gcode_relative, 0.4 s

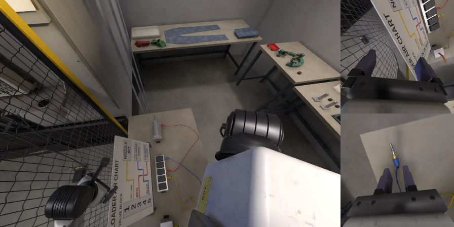R -191 84 56, -15 24 -96, 85 52 0, 29. L 434 68 466, 11 -15 -98, -98 14 -13, 94. Base. Camera 186 -61 1023, 19 -46 -87, -92 -39 0

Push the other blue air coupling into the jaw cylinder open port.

T1 G91 G1 X-2.0 Y1.9 Z-5.2 A0.5 B0.2 C1.6 S28.6
